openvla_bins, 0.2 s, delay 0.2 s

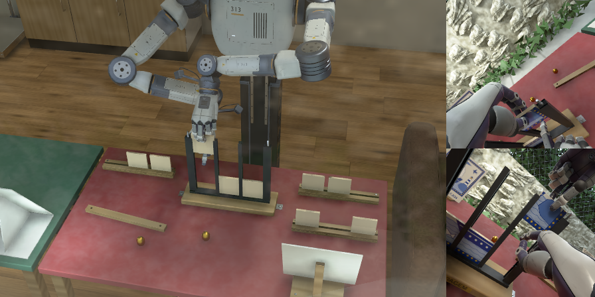R -62 35 1973, -8 98 19, -21 17 -96, 0, tips 33 78 95, 28 110 122, 5 41 64, -10 37 59, -22 37 54. L -66 -39 1843, 6 79 62, 24 -61 76, 3, tips 16 -39 125, 24 -57 125, 7 -56 126, -10 -43 56, -22 -42 51. Base. Camera 1419, -4 -77 -64

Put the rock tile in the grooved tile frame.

128 128 128 128 128 128 0 128 128 128 128 128 128 128 128 128 128 128 128 128 128 128 128 130 129 128 128 128 0 127 132 129 128 126 129 128 126 129 128 128 128 128 128 128 128 128 128
